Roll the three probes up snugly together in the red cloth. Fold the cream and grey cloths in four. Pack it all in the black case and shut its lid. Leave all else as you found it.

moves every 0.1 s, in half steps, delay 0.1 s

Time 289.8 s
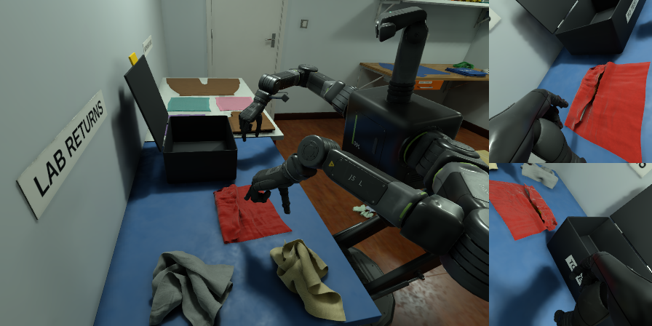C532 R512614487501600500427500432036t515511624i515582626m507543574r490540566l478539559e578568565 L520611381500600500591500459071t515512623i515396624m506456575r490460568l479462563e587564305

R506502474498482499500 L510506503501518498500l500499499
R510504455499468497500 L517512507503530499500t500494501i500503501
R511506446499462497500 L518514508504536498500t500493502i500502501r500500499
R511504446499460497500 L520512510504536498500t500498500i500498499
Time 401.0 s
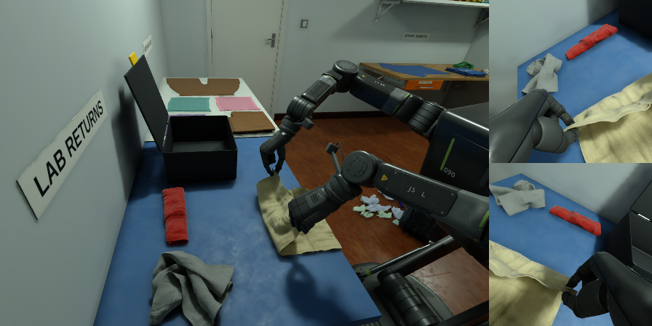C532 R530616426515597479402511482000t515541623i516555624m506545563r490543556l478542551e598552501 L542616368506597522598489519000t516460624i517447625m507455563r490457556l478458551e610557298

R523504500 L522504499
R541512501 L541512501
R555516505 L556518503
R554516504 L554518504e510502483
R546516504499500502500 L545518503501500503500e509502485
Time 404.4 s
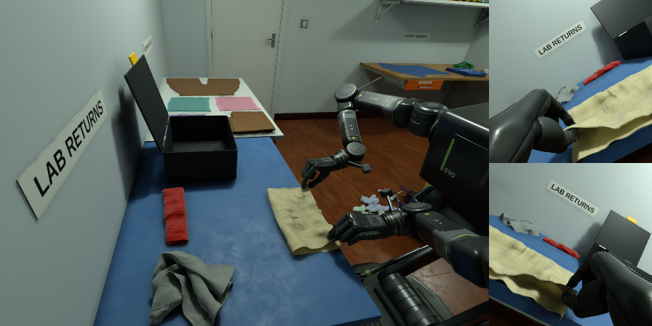C532 R562633430446579471421440485000t515541623i516555624m506545563r490543556l478542551e617578520 L569633372438579504578560515000t515460624i517447625m507455563r490457556l478458551e606576303

R513512501498502522500 L511510502495500520500e500548512
R514510499498500522500 L511510502494500522500e506558506
R514510499497500521500 L510512499494498522500e509556505
R512506500 L507506500e507536504
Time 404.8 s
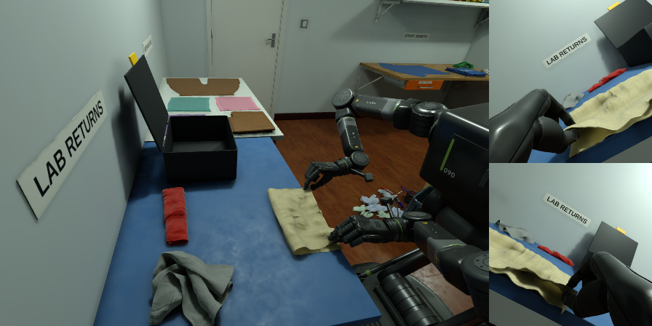C532 R564635431434569470431429487000t515541623i516555624m506545563r490543556l478542551e615583518 L570635373428569501569571513000t515460624i517447625m507455563r490457556l478458551e605585306

R505502499499500506500
hold
hold
hold
hold
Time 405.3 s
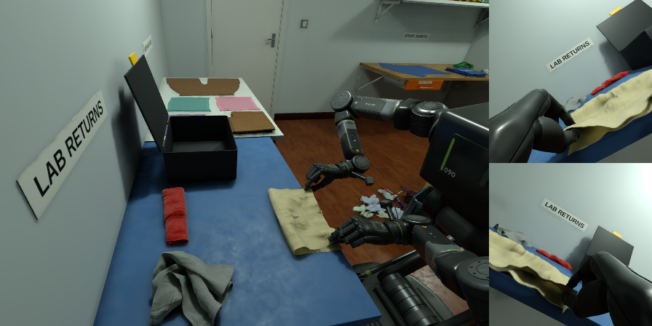C532 R564636431431566469434426488000t515541623i516555624m506545563r490543556l478542551e614585517 L570636373425566500566574512000t516460624i517448625m507455563r490457556l478458551e606590306

hold
L501500498
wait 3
R502496501 L501498498t501484494
R500496500 L499496497t501489496i502511496m500500502r500501502l500500501e505510491
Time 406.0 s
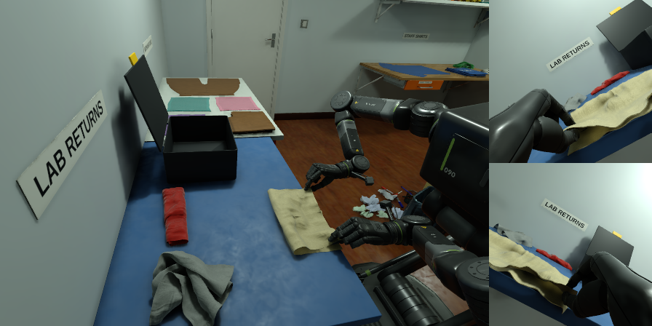C532 R564636431431566469434426488000t515541623i516555624m506545563r490543556l478542551e614585517 L570636373425566500566574512000t515460624i517448625m507455563r490457556l478458551e606590306

Rt501509497i502491497m500500502r500499502l500499501 Lt500498499i500502499m500500504r500501504l501502505e510516487
R499496497t500499500i500499500m500499505r500498506l501499503 L501496498t499503500i499496500m500502508r500503507e510518487
R501494498t499493501i499505501m500497508r501497507l501497506 L501494498t500506500i499493500m500501508r500502507l501502506e511514490
R501496498t499492501i498506501m500499508r500499507l501498507 L501496498t500504500r500501505e511516490
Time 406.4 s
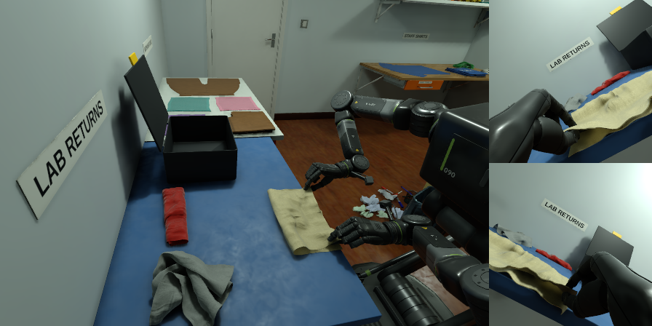C532 R564635431431566469434426488000t515540623i517555624m506544566r490541560l478541553e615585518 L570635373425567500566574512000t515462624i516445625m507457569r490459562l479460556e608592305

R501494498t500492501i499507501 Lt500506500i499494500r500500502l500500502e511514490
R500496500t500496500i499503500m500501503r500500502 L502498497m500500502r500500502l500500501e511516490
R502494508t500498500i500502500m500500502r500500502e517502510 L506496490l500500501e513514482
R505496519t500499500r500500501l500500501e531500518 L514496480i500498500r500500501e517512475
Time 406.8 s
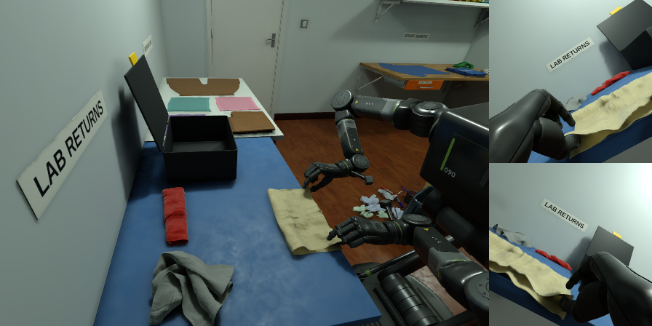C532 R564635431431566469434426488006t515531624i515562625m507544573r490540565l479539559e615584518 L570635372425566500566574512005t515468624i515439625m507456574r490460566l479461559e610595303

R505496526 L520496475e522512471
R504494528t500499500i500501500 L520496475t500501500e523510469
R504494528 L520496475e525512470
R504494525t500497500i499503500 L517494475t500503500i499497500e525510470
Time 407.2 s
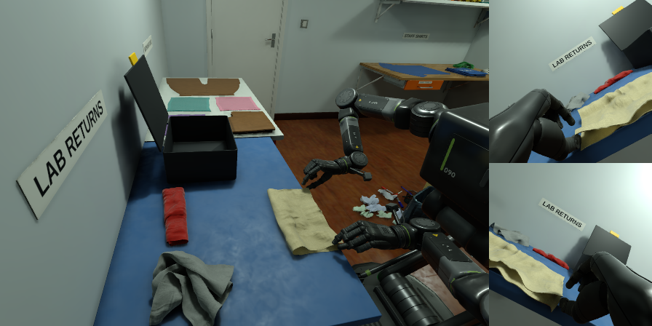C532 R564634436431566469434426488007t515531624i516563625m507543574r490540566l478539560e621583521 L573635368425567500566574512007t515469624i516438625m507456575r490460566l479461560e614597297

R498486522502502492500t500498500 L513486475501500494500e529506463
R494478518505502484500t500498500i500503500 L504478477502500485500t500504500i499496500e531498460
R492470514508502479500t500498500i500503500 L502472478503500479500
R490470513508502479500t500498500 L502470478504500477500t500503500i500497500
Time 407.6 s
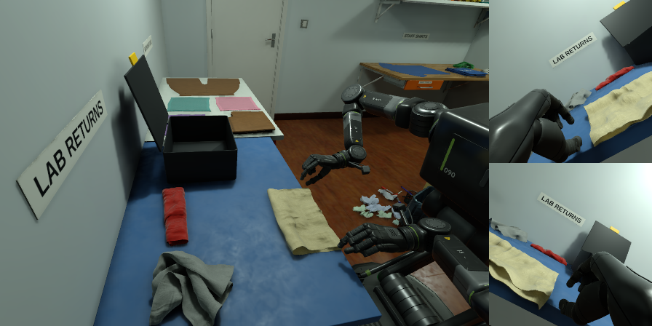C532 R564632441436571471429431487011t515528624i515566625m507543574r490540566l478539560e627580525 L575632363430571501571570513012t515472624i515434625m507456575r490460566l479461560e619598290

R490470513508502479500t500496500i499503500 L501470479506500478500t500503500i500497500
R490470513508502479500t500497500i500502500 L498470480503502479500t500504500i500496500
R488470509509494477500t500497500i500503500 L493470484502508478500
R485470502511486478500 L487468487498514476500t500503500i500497500
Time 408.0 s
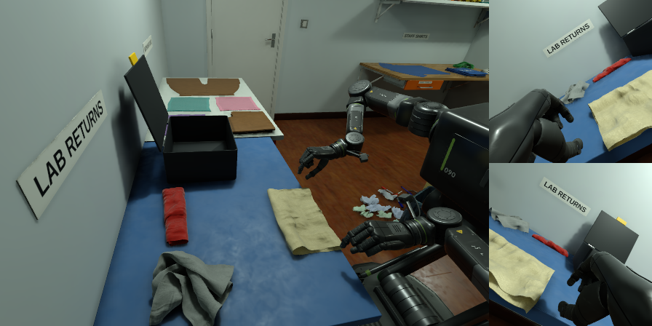C532 R562627444446581476420442484016t515525624i515569625m507543574r490540566l478539560e634575528 L575627360441581503580558514018t515476624i515430625m507456575r490460566l479461560e622592284

R484468500512482477500t501497500i500503500 L483468493499518474500
R482470499512480477500 L482470492499520474500t500502500i500498500e521434468
R482468499512480477500t500497500i500502500 L482470492498522476500
R482470499512480477500i500502500 L482470492496522475500t501502500i500498500
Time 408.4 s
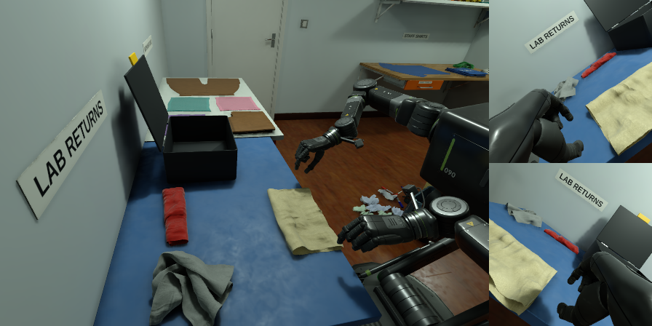C532 R559622444461589477415455472020t515522624i515571625m507543574r490540566l478539560e637574529 L572623359455589508589545505021t514478624i515428625m507456575r490460566l479461560e626581278

R484468495512480477500t500498500i500502500 L481468493497520473500
R485472498512480477500t500498500i500503500 L481470493499520474500t500503500i500498500
R485470498512478477500t500498500 L482470494499520474500
R485472498512478477500t500497500i500502500 L482470494498520476500t500503500i500497500
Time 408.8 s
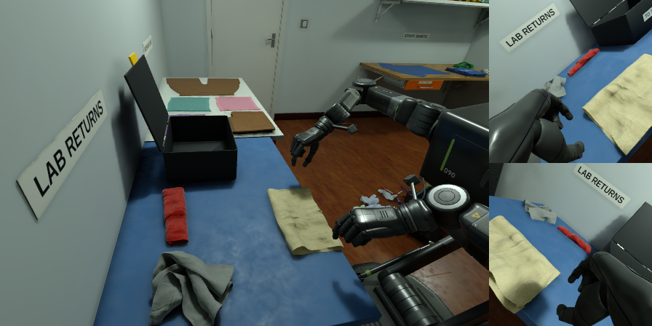C532 R556616444480596480414473456024t515520624i515575625m507543574r490540566l478539560e634572528 L569617358475596512596527489025t515481624i515426625m507456575r490460566l479461560e630570274

R484470495512478477500i500502500 L482470494496520475500
R486472496512480477500 L482472494498518476500e499458506
R490480497507488483500 L490480497500512484500
R499490497 L498490496500506493500
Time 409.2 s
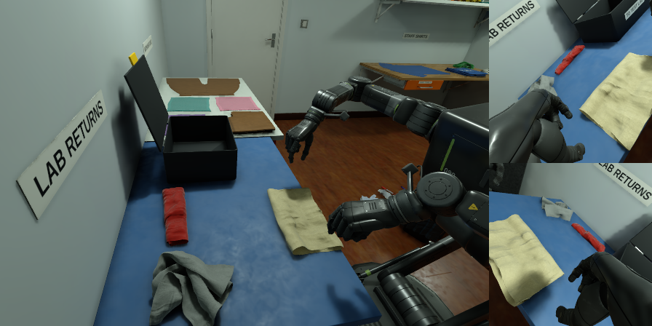C532 R553612444496599485418488444028t515517624i515577625m506543574r490540566l478539560e626569525 L566612357490599512597512478028t515483624i515423625m507456575r490460566l479461560e630562274

hold
hold
hold
R501498498 B501497500
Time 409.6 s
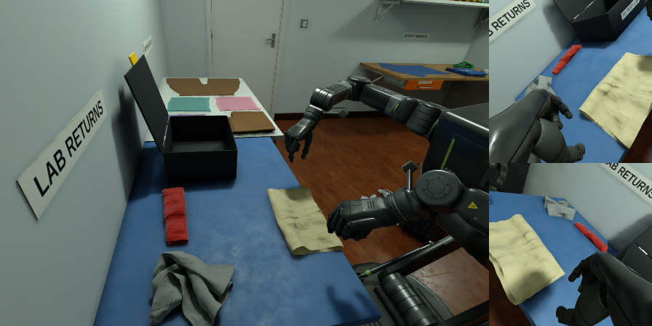C532 R553611444499599486419491442028t515517624i515577625m506543574r490540566l478539560e624568524 L565611357494599512596509475029t515483624i515423625m507456575r490460566l479461560e630560275

B503488500
B506476500
B509463500
B512452500
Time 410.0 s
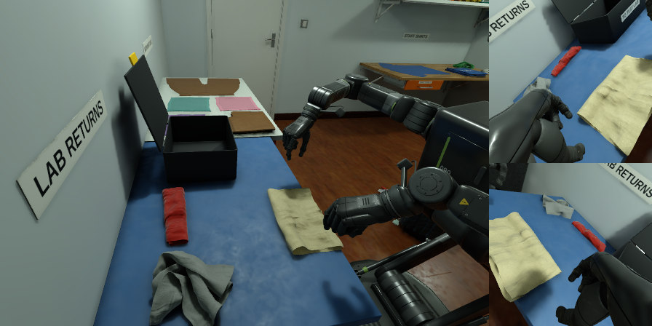C532 R550610448499599487419492442028t515517624i515577625m506543574r490540566l478539560e622568528 L563611361494599513596509475029t515483624i515423625m507456575r490460566l479461560e628561279

B515444501
L502498504 B517440500
B516439500
B515441500
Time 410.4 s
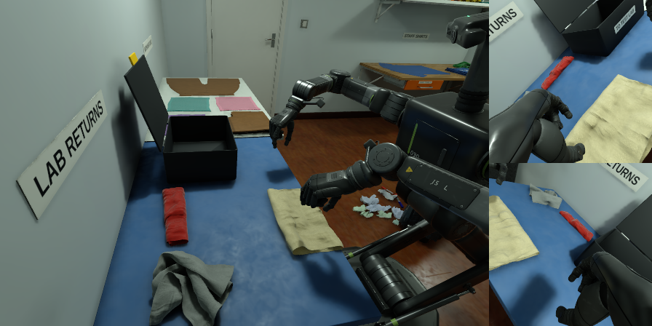C532 R539611471499599486419491442028t515517624i515577625m506543574r490540566l478539560e612568548 L552611384494599512596509475029t515483624i515423625m507456575r490460566l479461560e619560299

B514445501
B512452501
B509463500
B507475500
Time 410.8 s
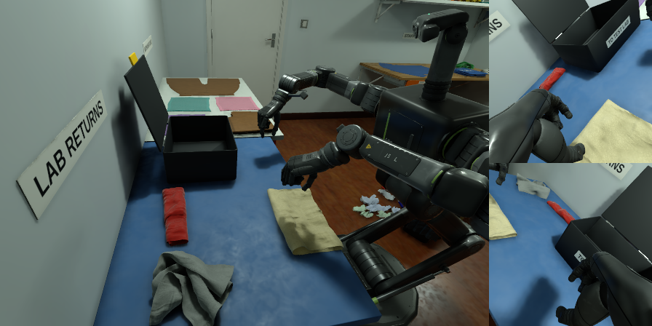C532 R530611492499599486419491442028t515517624i515577625m506543574r490540566l478539560e602568570 L543611405494599512597509475029t515483624i515423625m507456575r490460566l479461560e609561321

B503489500
hold
hold
hold
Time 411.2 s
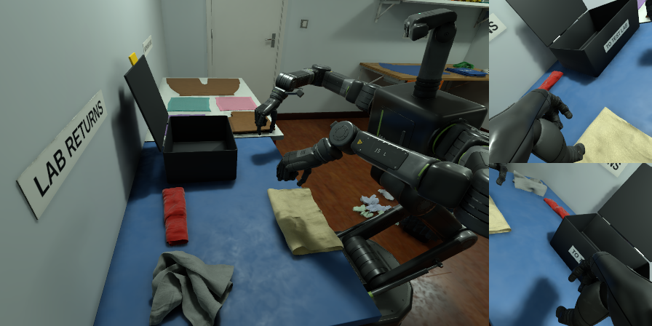C532 R528611495499599487419491442028t515517624i515577625m506543574r490540566l478539560e598568576 L541611408494599512597509475029t515483624i515423625m507456575r490460566l479461560e607561327

hold
hold
hold
hold
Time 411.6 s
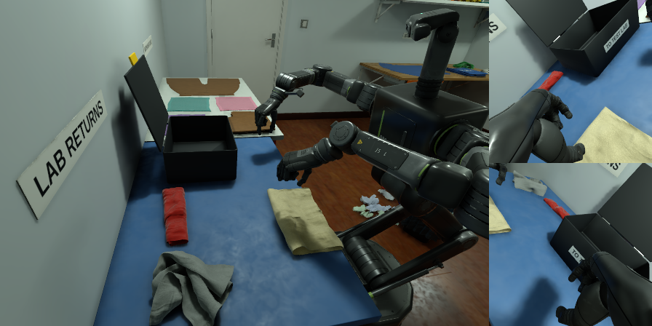C532 R528611496499599486419491442028t515517624i515577625m506543574r490540566l478539560e599568576 L541611409494599512597509475029t515483624i515423625m507456575r490460566l479461560e606561327

hold
R505500464501488498500t500499500i500501500 L511502493500512500500t500501500
R507502430503478499500t500498500i500502500 L521504489499522497500t500502500i500498500
R508504405503470499500 L527508486498528496500
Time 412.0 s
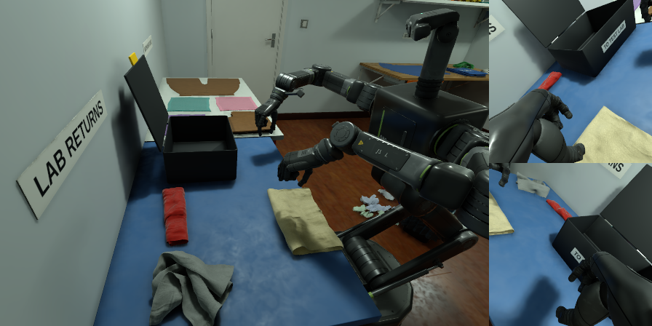C532 R528611492500599487421492439029t515517624i515577625m506543574r490540566l478539560e598568575 L542611408495599512595509471029t515483624i515423625m507456575r490460566l479461560e606561326

R507502402503470499500t500498500i500502500 L528508484498530496500t500502500
R509502406504472498500 L529508487499530497500
R509502406504472498500t500498500i500502500e430486445 L529506487499530497500t500502500i500498500
R508502407503470499500i500501500e433484440 L528506489499530497500
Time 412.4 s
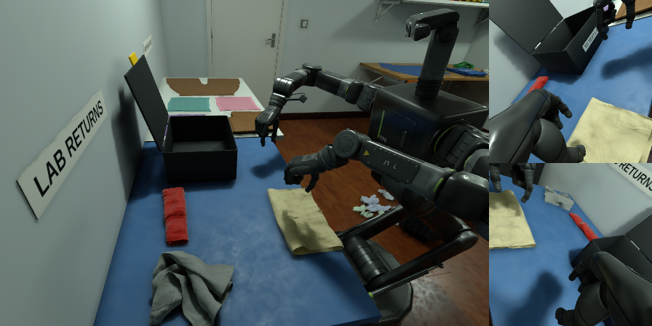C532 R530612473504599490435495424032t515515624i515579625m506543574r490540566l478539560e584566566 L547613406499599511588506453032t515485624i515421625m507456575r490460566l479461560e612562323

R508502407503470499500t500498500i500502500e435486433 L529506487498530496500t500502500i500498500
R508504407501472498500i500501500e439492431 L528506489498528496500
R508504407501472498500t500498500i500502500 L529508487498528496500t500502500i500498500
R508502407501470498500 L526508488499530497500
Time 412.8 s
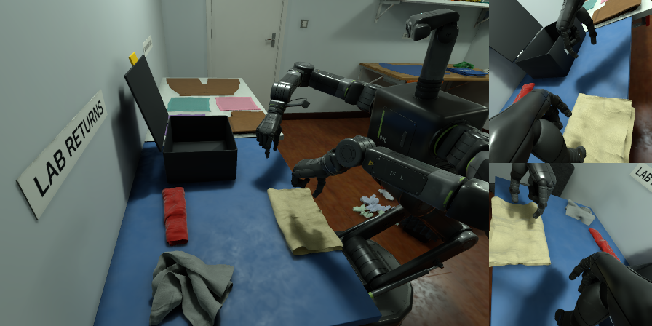C532 R531614455507599493451497413034t515513624i515581625m506543574r490540566l478539560e571563554 L553615403504599510577503436035t515487624i515419625m507456575r490460566l479461560e616563320

R510502408503470499500t501498500i500502500 L528508489499530497500t500502500i500498500
R511504407504470498500 L528506489498530496500
R510504408503472499500t500499500e457504412 L528506489497530498500e510504494
R510512417501472498500e466508417 L522512494498528499500e501504498
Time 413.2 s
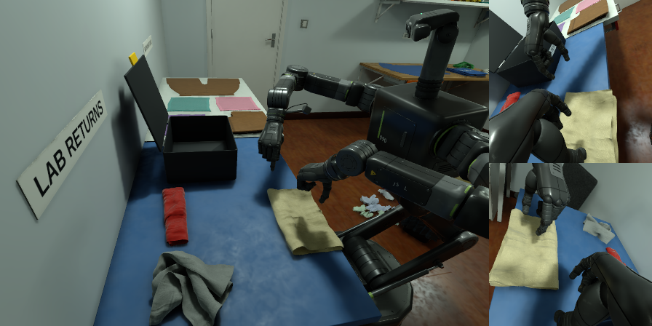C532 R533614437510599497470500405037t515511624i515583625m506543574r490540566l478539560e560564538 L558617401508599507563501422038t515489624i515417625m507456575r490460566l479461560e619566318

R512518426500474500500t500499500 L516516500498526499500
R512524433500476500500 L513520505498526499500
R512522433499476502500 L511518504498526499500
R512522433499474502500 L511518504500526500500
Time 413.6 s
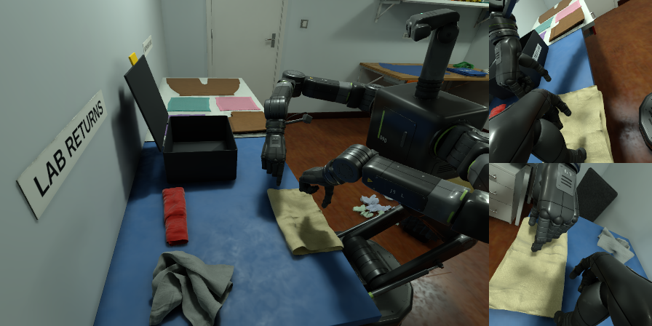C532 R535619422511599499487501401038t515510624i515583625m506543574r490540566l478539560e554566522 L561620400509599505547500412038t515489624i515417625m507456575r490460566l479461560e618567318

R513524431500474500500i500501500 L513518505500526500500t500501500i500499500
R513524431500474500500 L513518505500524500500
R512524433500476500500e495522418 L513518505498524499500
R513522431499474502500e499520416 L511518504498526499500
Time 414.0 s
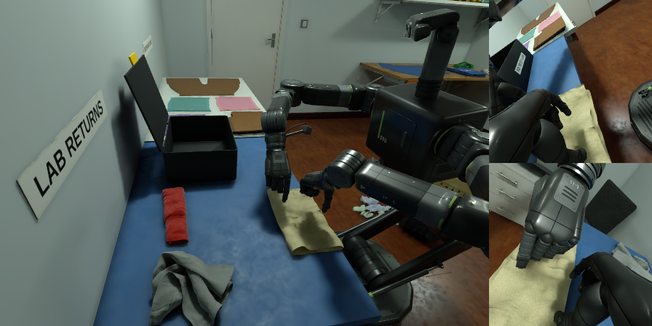C532 R537624408511599501505501400038t515510624i515584625m506543574r490540566l478539560e552572507 L563624401510599503532500405039t515490624i515416625m507456575r490460566l479461560e616570319

R510520436499476502500e504520419 L511516504498524499500
R508514458500484500500 L507510504500516500500
R505504484 L505502503
hold
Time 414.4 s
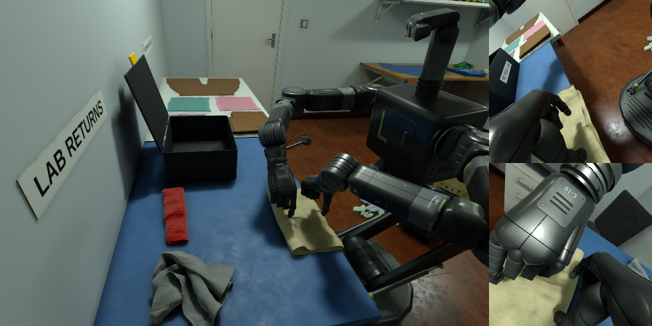C532 R538627397511599503519501402039t515510624i515584625m506543574r490540566l478539560e552576493 L565627401511599501518499402039t515490624i515416625m507456575r490460566l479461560e614572321

hold
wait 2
R501498503
R500498504 L500498504
R499498506
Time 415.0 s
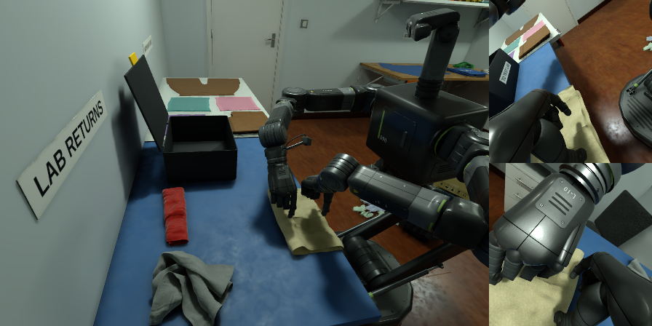C532 R538627397510599503518501402039t515510624i515584625m506543574r490540566l478539560e552576492 L565627401511599501518499402039t515490624i515416625m507456575r490460566l479461560e614572321

hold
hold
hold
R502506501 L502506501
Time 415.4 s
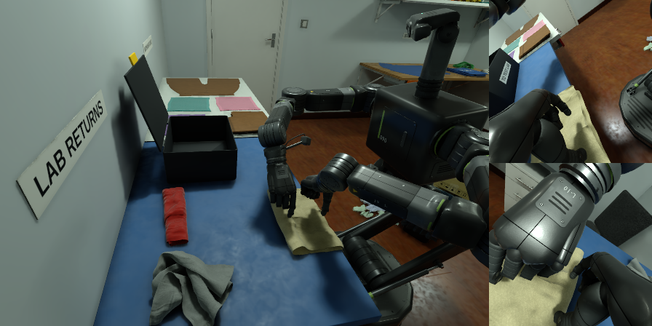C532 R538627398510599503518501402039t515510624i515584625m506543574r490540566l478539560e552576493 L564627401511599501518499402039t515490624i515416625m507456575r490460566l479461560e614572321

R502514501 L503516502
R502522501 L503522502
R500522500 L502522501
R500522500 L502522501
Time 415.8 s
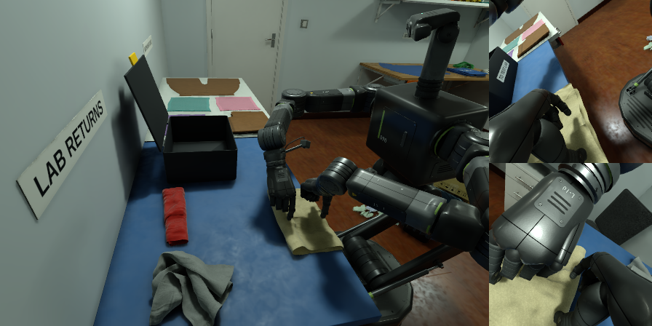C532 R538631398511599503518501402039t515510624i515584625m506543574r490540566l478539560e552578492 L565631401511599501518499402039t515490624i515416625m507456575r490460566l479461560e614573321

R501520498499500502500 L502522501
R501520498 L502520501
R502518501 L502518501
R502512501 L503512502
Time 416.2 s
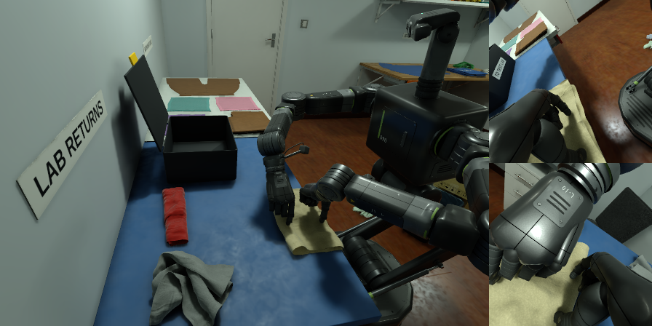C532 R538635397510599503518501402039t515510624i515584625m506543574r490540566l478539560e552580492 L565635401511599501518499402039t515490624i515416625m507456575r490460566l479461560e614576321

hold
hold
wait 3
R501500503 L502500501
R501504503 L502504501
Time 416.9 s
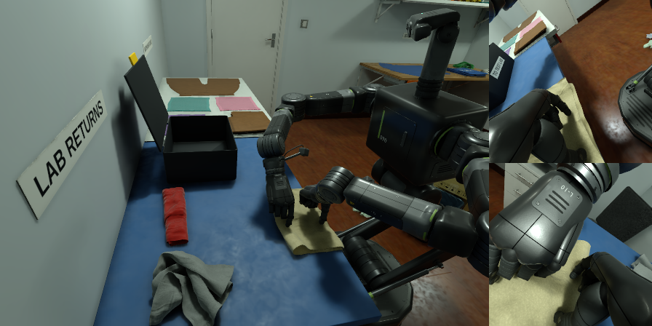C532 R538637397510599503518501402039t515510624i515584625m506543574r490540566l478539560e553581491 L565637401511599501518499402039t515490624i515416625m507456575r490460566l479461560e614576321

R503506502 L502506501
R503506502 L501506503
R503504502 L502506504
R501504503 L503506502
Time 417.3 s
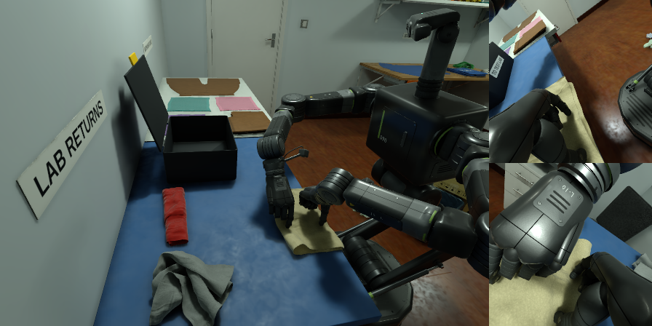C532 R538638397510599503518501402039t515510624i515584625m507543574r490540566l478539560e553582491 L565638401511599501518499402039t515490624i515416625m507456575r490460566l479461560e614577321

R501506503 L503506502
Li500499501
Rt500499500 Lt501500501
hold
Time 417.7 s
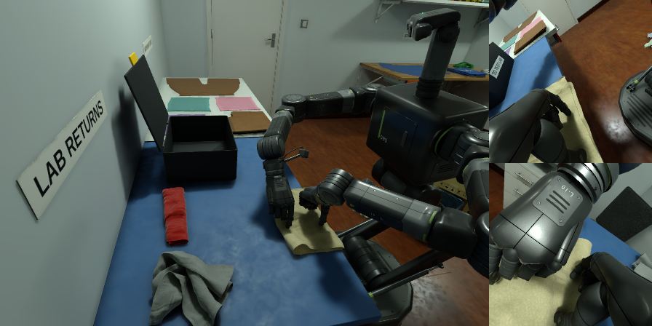C532 R538638397510599502518500402039t515510624i515584625m506543574r490540566l478539560e553583492 L565638401510599502519500402039t514491624i515417625m507456575r490460566l479461560e614577321

hold
R502506504 Li500498500
Li500497500
Rt499500500
hold
Rt500501500i500499500 Li500501500
R501504503 L502504501t501494500i501507500m500500498r500500499l500500499
Rt500502500 Lt501487499i501514499m500500497r500500497l501500497
Lt501482498i501518498m500500497
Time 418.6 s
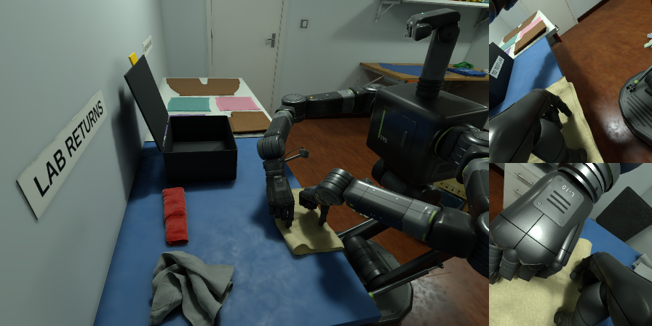C532 R538638397510599502518500402039t515510624i515584625m506543574r490540566l478539560e553583491 L565638401510599502519500402036t515489625i515419626m507456573r490460566l478461559e614577321

Rt500503500i500497500 L504504500t501485498i501515498m500500497r500500497l501499497
Rt501510500i501490500m500500498r500500498l501501498 Lt500491499m500500497r500500497l501500497
Rt501516499i502483499m500500497r500500497 Lt500496500i500503500m500500497r500500497l500500498
Rt501518498i502482498m500500497r500500497l501500497 Lt500499500m500500497r500500497l500500498
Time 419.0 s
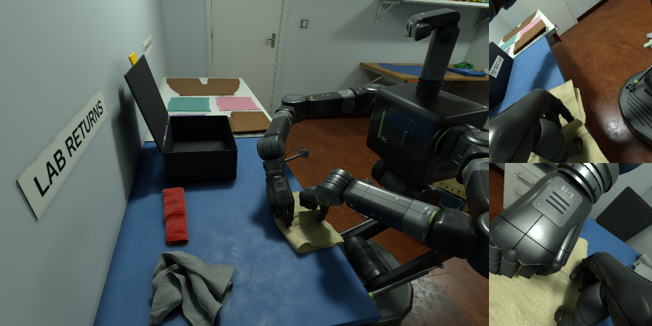C532 R538638397510599502518500402032t516514624i515579625m507543573r490540565l479539559e553583491 L565638401511599501519499402013t516474623i516435624m507456569r490460561l479461555e614577321

Rt500512498i501488498m500500497r500500497l501500497 L502504501i499500500m500500497r500499498
Rt500505500i500495500m500500497r500500497 Li499500500l500499499
Rt499500501i499500501m500500498 Lt499501501i499498501m500499500r499499500l500499500
Rt499494501i499506501m500500501r500500501l500500501 Lt499506501i499493501m500500502r500500502l500500503
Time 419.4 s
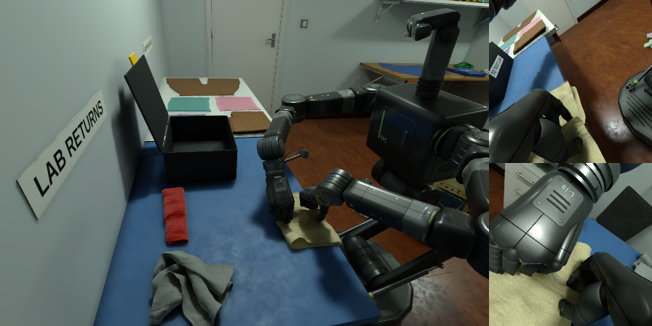C532 R538638397510599502518501402012t516528623i516565624m507543569r490540561l479540555e553583491 L565638401511599501518499402013t516474623i516435624m507456566r490459559l479460553e614577321

R501504503t499488501i499513501m500500505r500500502 Lt499511501i499487501m500502504l500501504
Rt499487501i499514501l500500502 Lt500512501i500486501m499500507r500501506l500501502
Rt499488501i499513501r500500502l500500502 Lt500511501i500487501l500500502
Rt499490501i499511501r500500502 Lt500509500i500489501m500499504r500499503
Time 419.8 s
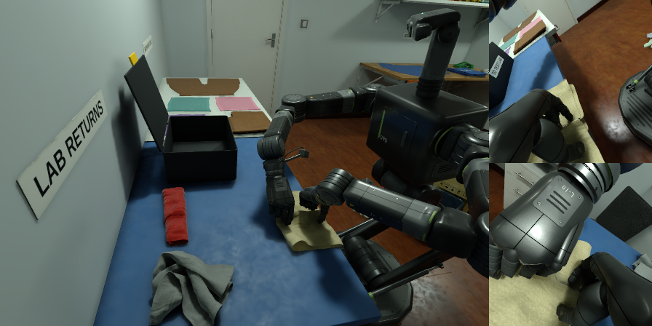C532 R538638397510599502518500402026t515518624i515575625m507543573r490540563l479539557e553583491 L565638401510599501519499402026t515482624i515425625m506457572r490460564l478461557e614577321

Rr500500502l500500502 Lt500507500i500491501r500500501l500500502
Rt500495500i500507500r500500502 L502504501t499506500r500500501
Lt499503500
Rt500501500i500501500 Li499495500l501500501
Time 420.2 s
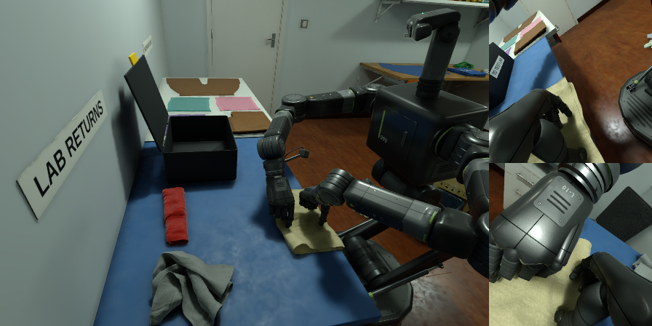C532 R538638397510599502518500402037t515511625i515583625m507543574r490540566l479539559e553583491 L565638401510599502519500402037t515490624i516419626m506456574r490460566l478461559e614577321

Rt501510499i501491500m500500499r500501499l500500499 Lt500494500i500504500m500500499r500500499
R501504503t501517498i501484499m500500497r500500497l500500497 Lt501486499i501512499m500500497r500500497l501500498
Rt501519497i502481497 Lt501480497i501519497
Rt500513498i501486498m500500497r500500497l501501497 Lt501482497i501517497m500500497r500500497l501500497
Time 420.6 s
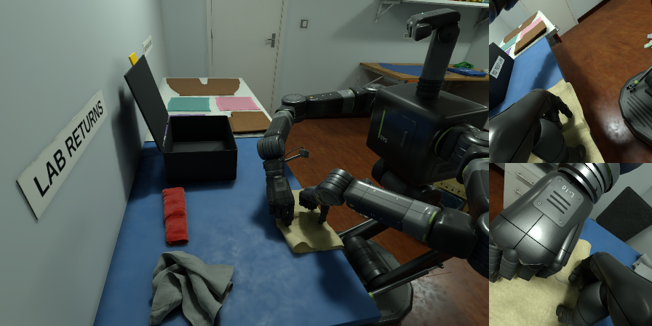C532 R538638397510599502518500402021t516522623i516573625m507543572r490540564l479539557e553583491 L565638401510599502519500402027t515482624i516424625m506456572r490460564l479461558e614577321

Rt500505499i500494499l501500499 Lt500490499m500500497r500500497l501500498
Rt499495501i499504501m500500501r500500501l501500501 Lt500498500i500502500m500500497r500500497l500500498
Rt499487502i499512502l500500502 L503502502t499501501i499499501m500500497r500500497l500500498
Rt499486502i499514502m500500502r500501503l500500502 L503504502t499502501m500500497l500500498
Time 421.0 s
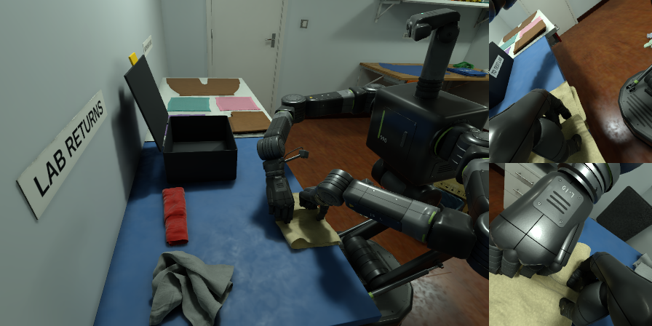C532 R538638397510599502518501402012t516528622i516566623m507543571r490540563l479540557e553583491 L565638401511599501519499402009t516470622i516436623m507456569r490460561l479461555e614578321

Rt499487502i499513502m500500502r500500502l500500502 Li499498501r499499499l500499499
Rt500490501i499510501m500500503r500500502 Lt500502501m500499500r499498500l500499500
Ri499508501 Lt500503501m500500502r500499501l500500501
Rl500499501 Li500497501m500500503r500500502l500500502
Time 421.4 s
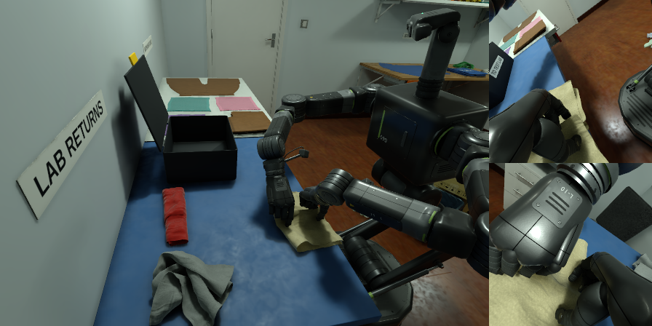C532 R538638397510599502518500402032t515514625i515578625m507543574r490540566l479540559e553583491 L565638401510599501519499402009t515470623i516436624m507456567r490459560l479460554e614577321

Rt500499500i500503500 Lt500504501i500496501
R501506503t500507499i500495499m500500499 Lt499508501i499493501m500500502r500500502l501501502
Rt500515498i501488498m500500497r500500497l500500498 Lt500512501i499489501m500501504r500501503l501501503
Rt501521497i502481497l501500497 Lt499512501i499488501r500501503l501501503
Rt501517497i502484497m500500497r500500497 L502504501t499511501i499489501m500500502r500500502l500500502
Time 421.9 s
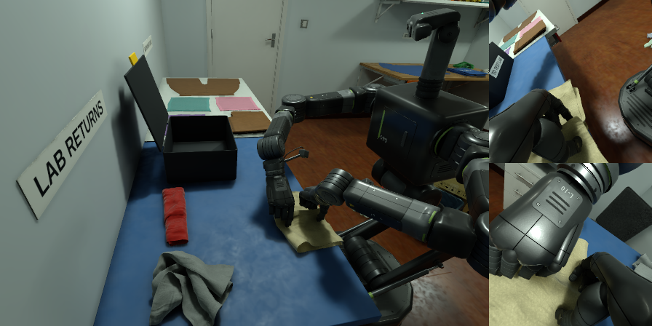C532 R538638397510599502518500402027t515517624i515576625m507543573r490540565l479539559e553583491 L565638401510599501519499402015t515474623i516432624m507457571r490460563l479461557e614577321

Rt501509499i501493499m500500497r500500497l501501497 Lt499509501i499490501m500499502r500500502l500500502
R501502503t500501501i500499501m500500497 Lt500508501i500492501l500500501
R502502504t499498502i499502502m500500497r500500497l500500498 Li500493501r500500501
R502504504t499497501i499503501m500500497r500500497l500500498 L503504499
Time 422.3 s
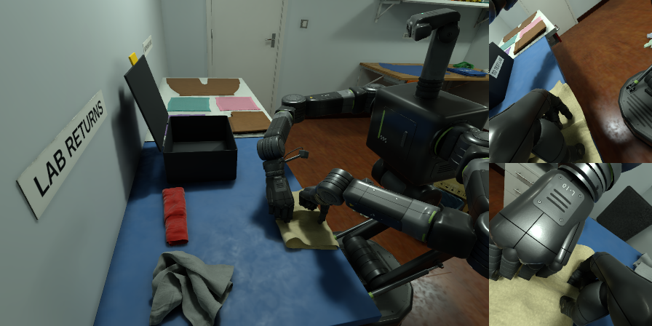C532 R538639397510599503518501402005t516532622i517562623m507543569r491540561l479540555e553583491 L565638401510599501519499402029t515484624i515423625m507456574r490460566l479461560e614577321

R501506503t499498501i499502501m500501498r499501498l500501499
R501506503t499497501i499503501r499501500l500501500 Lt500497500i500501500
Rt499492502i499507502m500500502r500500502l500500502 L503504502t501489499i501510499m500500498r500499498l500500498
Rt499488502i499512502m500498505r500501504 Lt501482497i501516497m500500497r500500497
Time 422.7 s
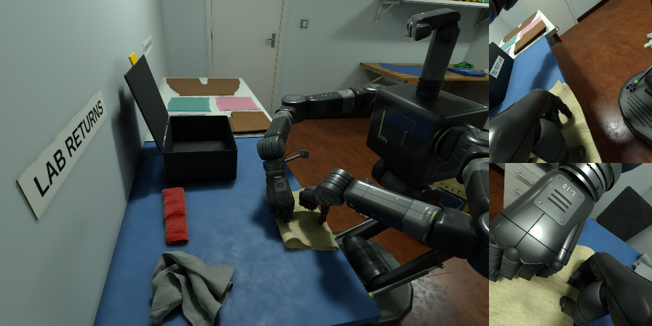C532 R538638397510599502518501402006t516532623i516562624m507544566r490541559l479540554e553583491 L565638401510599502519500402032t515486625i515421626m507456574r490460566l479461560e614577321

Rt499486501i499513501r500500505l501498503 Lt501481497i501518497m500500497r500500497l501500497
Rt499487501i499513501m500499504r500500504l501498503 Li501510498m500500497r500500497
R500506504t499489501i499511501r500499503 Lt500496500i500503500m500500497r500500497l501499497
Rt499491501i499509501m499501503 L501502503t500501501i500499501m500500497r500500497
